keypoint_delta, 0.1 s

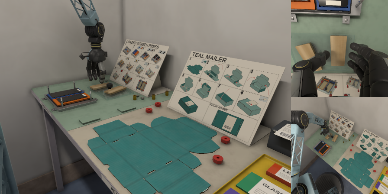R -278 366 1237, 0 100 1, -60 0 80, 55, tips 0 -41 176, 30 38 178, 0 38 178, -30 38 178. Base. Camera 435, 0 37 93, 100 -1 0

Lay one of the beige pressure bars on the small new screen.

R500505499498500504502500496t500503500i500496500m500496500r500497500 B500500500
